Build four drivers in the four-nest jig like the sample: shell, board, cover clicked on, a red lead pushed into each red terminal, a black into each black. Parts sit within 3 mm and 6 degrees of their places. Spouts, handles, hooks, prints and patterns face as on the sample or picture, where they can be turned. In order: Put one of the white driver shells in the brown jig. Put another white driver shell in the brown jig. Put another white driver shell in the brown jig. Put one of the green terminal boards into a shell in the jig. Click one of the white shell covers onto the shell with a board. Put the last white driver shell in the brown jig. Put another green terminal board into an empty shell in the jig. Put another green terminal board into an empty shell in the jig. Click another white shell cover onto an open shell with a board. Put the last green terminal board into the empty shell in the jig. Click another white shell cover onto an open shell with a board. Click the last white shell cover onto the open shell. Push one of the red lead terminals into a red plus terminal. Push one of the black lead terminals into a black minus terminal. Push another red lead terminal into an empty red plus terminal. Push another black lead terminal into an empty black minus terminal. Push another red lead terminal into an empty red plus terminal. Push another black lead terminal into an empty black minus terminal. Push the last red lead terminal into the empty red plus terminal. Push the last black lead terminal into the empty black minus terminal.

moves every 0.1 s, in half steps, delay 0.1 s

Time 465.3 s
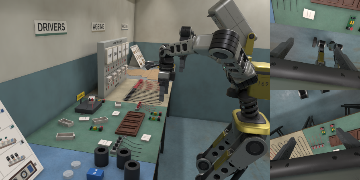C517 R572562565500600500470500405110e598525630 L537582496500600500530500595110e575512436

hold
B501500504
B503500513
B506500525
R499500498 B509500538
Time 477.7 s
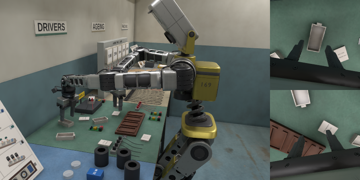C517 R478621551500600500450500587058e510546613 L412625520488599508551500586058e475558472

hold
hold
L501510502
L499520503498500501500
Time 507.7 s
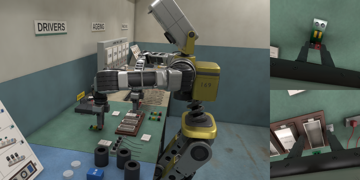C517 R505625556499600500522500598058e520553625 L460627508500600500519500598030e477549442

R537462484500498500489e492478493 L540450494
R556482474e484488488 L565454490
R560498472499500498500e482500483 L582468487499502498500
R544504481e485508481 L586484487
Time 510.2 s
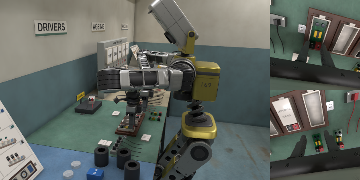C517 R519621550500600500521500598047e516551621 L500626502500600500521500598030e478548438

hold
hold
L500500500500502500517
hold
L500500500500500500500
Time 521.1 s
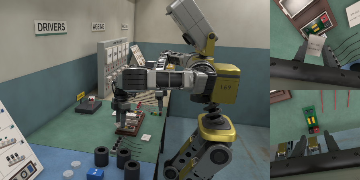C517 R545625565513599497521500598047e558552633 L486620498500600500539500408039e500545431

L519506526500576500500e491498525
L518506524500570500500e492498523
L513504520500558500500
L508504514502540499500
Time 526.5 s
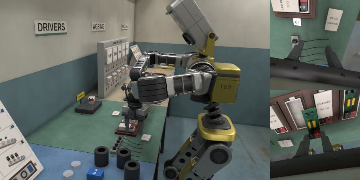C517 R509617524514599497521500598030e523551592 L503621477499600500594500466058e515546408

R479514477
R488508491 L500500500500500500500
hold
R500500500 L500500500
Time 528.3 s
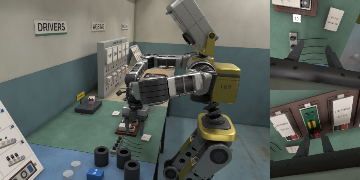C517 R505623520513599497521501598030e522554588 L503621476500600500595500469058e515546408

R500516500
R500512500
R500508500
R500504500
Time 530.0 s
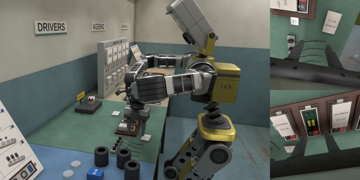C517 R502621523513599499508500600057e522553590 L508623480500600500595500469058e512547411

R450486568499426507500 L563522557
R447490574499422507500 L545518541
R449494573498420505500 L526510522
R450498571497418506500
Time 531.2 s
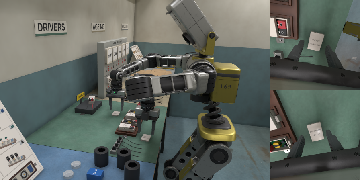C517 R475627561500600499402500517058e529556606 L518627489500600500595500469058e504550422

R500500500
hold
hold
R500508500
R500518500
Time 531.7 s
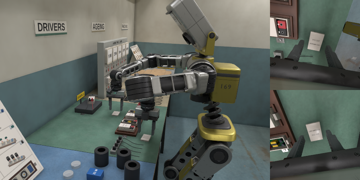C517 R475628561500600500401500517058e529556606 L518627489500600500595500469058e504550422

R502526499
R502528499
R500522500
R500514500
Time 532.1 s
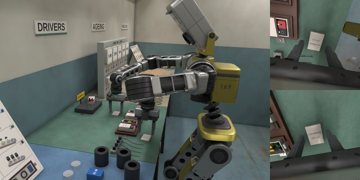C517 R475633561500600500401500517058e529559605 L518627489500600500595500469058e504550422

hold
hold
hold
R500500500500500500471
hold
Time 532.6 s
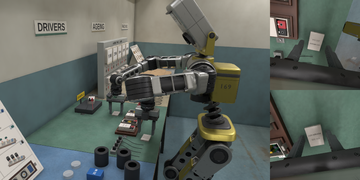C517 R475634561500600500401500517058e529559605 L518627489500600500595500469058e504550422

hold
hold
R500494500
R500482500
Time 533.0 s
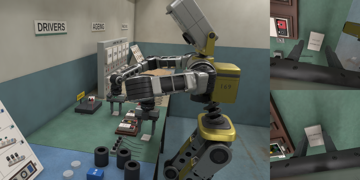C517 R475633561500600500401500517039e529559605 L518627489500600500595500469058e504550422

R502466499500506500500
R511454499500516500500e500468509
R521450497500536500500
R536454494500558500500 L500500500
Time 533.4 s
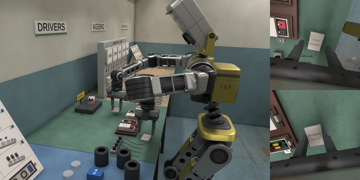C517 R477625561500600500405500530039e530553607 L518627489500600500595500469058e504550422

R544468492500574500500
R548484492500580500500
R548494492500580500500
R546500493499580498500
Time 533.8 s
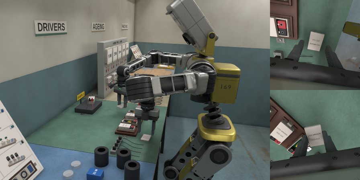C517 R487620559499600500435500576039e534551613 L518627489500600500595500469058e504550422

R546502493499580498500
R548504492500582500500
R546506493500578500500
R542508493500572500500
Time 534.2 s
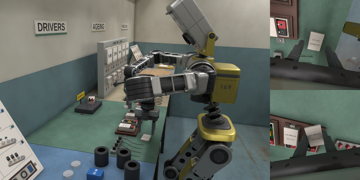C517 R497621558499600500488500599039e537551617 L518627489500600500595500469058e504550422

R533506494500558500500e507496508
R523506497500540500500
R512504498499522498500
hold
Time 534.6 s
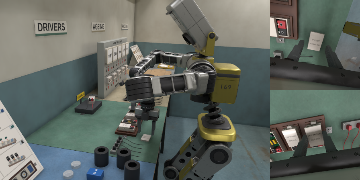C517 R502622557499600500520500598039e538551618 L518627489500600500595500469058e504550422

R500500500500502500500
R500500500
hold
R500504500 L500504500
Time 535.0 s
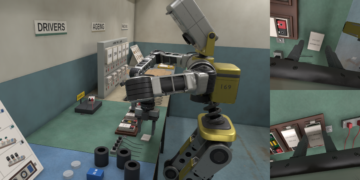C517 R502622557499600500521500598039e538551618 L518627489500600500595500469058e504550422

R500510500501500497500 L503514501
R500514500 L503522501
R500512500501500497500 L500528500
R498510501 L500526500e497508506
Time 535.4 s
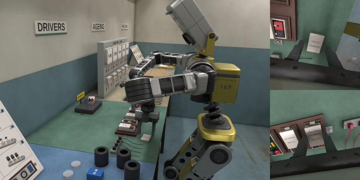C517 R502624557501600500521500598039e538552617 L518631489500600500595500469058e504553423

R500512500 L500520500
R500514500 L500510500
R500516500
R500522500
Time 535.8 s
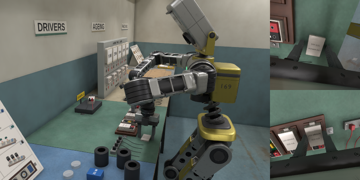C517 R502626557501600500521500598039e538553617 L518634489500600500595500469058e504553423

R500526500
R500528500
hold
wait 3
L494500501
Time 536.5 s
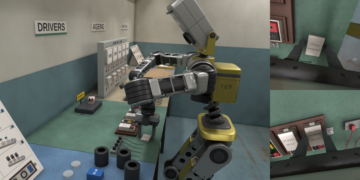C517 R502626557500600500521499598039e538553617 L518634489500600500595500469058e504553423

hold
hold
hold
R500516500 L498502501500500500471
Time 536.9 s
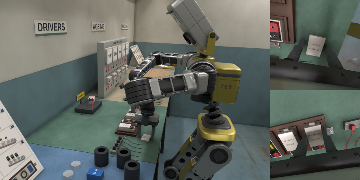C517 R502626557500600500521499598039e538553617 L518634489500600500595500469058e504553423

R502506499
R502502499
R500502500499498498519
R500500500
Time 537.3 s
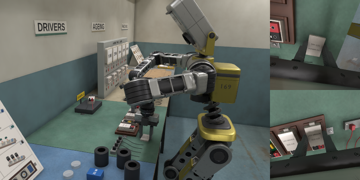C517 R502626557501600500521500598056e538553617 L518634489500600500595500469039e504554423

R500500500
L500500500
R500498500 L500498500
R500488500 L500488500
R501476502 L498474501
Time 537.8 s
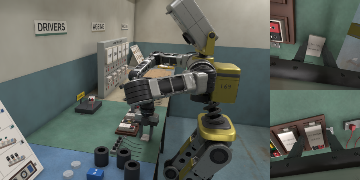C517 R502626557502600500521500598058e538553617 L518633490500600500595500469039e504553423

R504476511 L495460507500510500500
R505482527500500500462 L486450517500522500500
R511486553 L475446534499544498500
R519488576 L465450549500562500500
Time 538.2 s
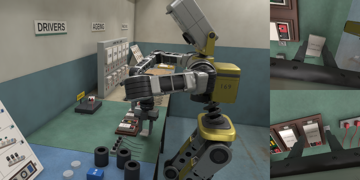C517 R503621561501600500521500598028e542550622 L516624492500600500591500458039e503547425

R522496586 L463468557500572500500
R520502587501500502500 L461486558500574500500
R517506582 L460496556500574500500e482492555
R517510573e557498533 L460500556501572502500e485494552
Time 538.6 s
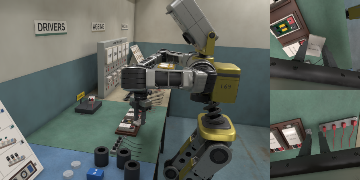C517 R507620579500600500521500598020e557550632 L507618504501600500557499418039e498544437

R513512552 L460504556501572502500e487500551
R506510533 L460508556500572500500e487506552
R503508514 L461514551500568500500e490510549
L468516545500562500500
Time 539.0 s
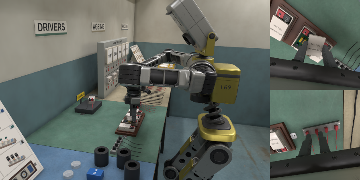C517 R510622589500600500521500598020e563550635 L499619516500600499508499400039e496544448

L477514533501546502500
R500500500 L485512522503528501500
L492506511503512501500
L498502501500504500500
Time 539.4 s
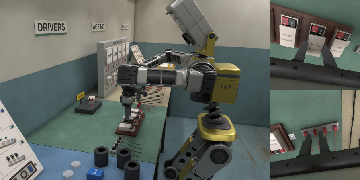C517 R510622589500600500521500598020e562550635 L494622522500600500479500402039e495547453

hold
hold
L500500500
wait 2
L503500501
hold
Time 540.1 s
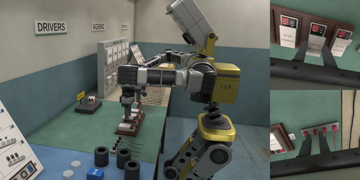C517 R510622589500600500521500598020e562550635 L494622522500600500478500402039e495547453

hold
hold
R502510499 L500508500501500502500
R502518499 L501514502
R500526500498502501500 L500514500499500503500
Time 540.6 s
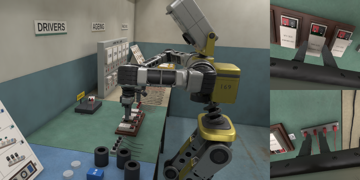C517 R510624589500600500521500598020e562551635 L495623522499600500478500402039e495548453

R500530500 L500512500
R501526502500500500500 L500512500
R500516500 L500512500
L500514500
